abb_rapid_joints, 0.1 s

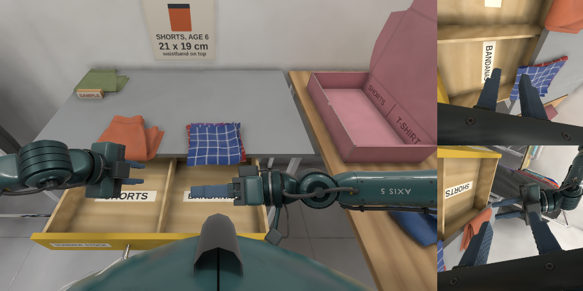R joints 64 50 -100 127 -75 3 9, 323 32 941, 11 96 -25, -53 27 81, 50. L joints 51 72 -74 132 -130 51 -29, 406 199 882, 47 -34 -82, 86 -1 50, 26. Torso joints 390. Base. Head 0 48. Camera 108 0 1316, 67 0 -74, 0 -100 0
T_ROB_R: MoveAbsJ [64.0,50.0,-99.6,126.6,-75.0,2.6,9.4], vmax, fine, tool0;
T_ROB_R: g_MoveTo 50.4;
T_ROB_L: MoveAbsJ [51.5,71.5,-73.8,131.9,-130.4,51.3,-28.6], vmax, fine, tool0;
T_ROB_L: g_MoveTo 25.8;
Set_torso [390.1];
Set_base [0.0,0.0,0.0];
Set_head [-0.1,48.0];

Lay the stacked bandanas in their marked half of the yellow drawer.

T_ROB_R: MoveAbsJ [62.5,50.8,-99.5,126.0,-58.4,-11.4,8.3], vmax, fine, tool0;
